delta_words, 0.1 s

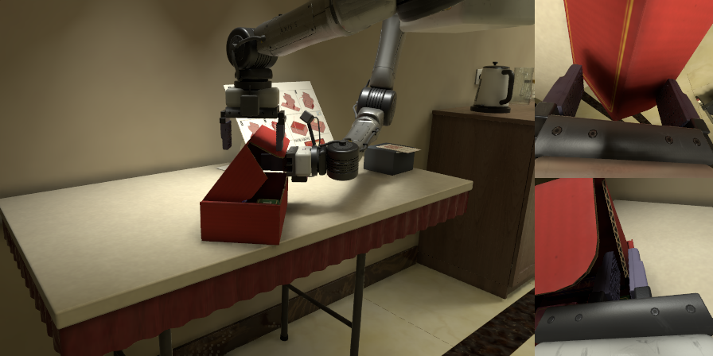R 2 227 972, -99 5 15, 15 3 99, 15. L -26 153 810, 1 100 0, 99 -1 -11, 91. Base. Camera 338, 0 27 96, 100 -1 0

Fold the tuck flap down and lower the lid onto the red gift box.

R right 39 up 2 near 3 tipaway 0 close 1 L right 1 down 1 tipaway 0 close 1 B500500500
